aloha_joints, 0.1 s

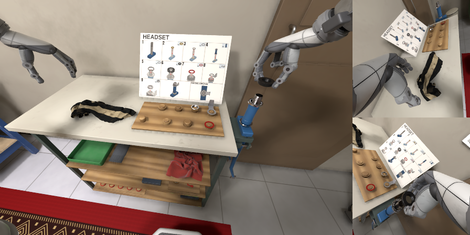R joints 104 90 -75 130 97 -63 40, 546 -240 200, 0 0 -100, 88 47 0, 38, tips 14 22 134, 26 77 136, 6 76 135, -11 46 60. L joints 52 96 -24 98 121 -80 -26, 554 481 177, 0 0 -100, -64 77 0, 81, tips 11 -2 134, 25 -100 136, 7 -100 135, -11 -100 131. Torso joints 482. Base. Head 5 42. Camera 137 8 390, 74 7 -67, 9 -100 0
[0.899, 1.669, -0.411, 1.705, 2.107, -1.403, -0.454, 0.78, 0.011, -0.002, 0.134, 0.025, -0.100, 0.136, 0.007, -0.100, 0.135, -0.011, -0.100, 0.131, 1.814, 1.564, -1.308, 2.268, 1.697, -1.106, 0.703, 0.37, 0.014, 0.022, 0.134, 0.026, 0.077, 0.136, 0.006, 0.076, 0.135, -0.011, 0.046, 0.060, 0.482, 0.000, 0.000, 0.000, 0.088, 0.732]

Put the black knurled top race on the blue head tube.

[0.899, 1.669, -0.411, 1.705, 2.107, -1.404, -0.454, 0.78, 0.011, -0.001, 0.134, 0.025, -0.100, 0.135, 0.007, -0.100, 0.135, -0.011, -0.100, 0.131, 1.770, 1.567, -1.323, 2.309, 1.635, -1.068, 0.738, 0.23, 0.016, 0.054, 0.125, 0.024, 0.060, 0.131, 0.006, 0.060, 0.130, -0.011, 0.046, 0.061, 0.482, 0.000, 0.000, 0.000, 0.089, 0.731]
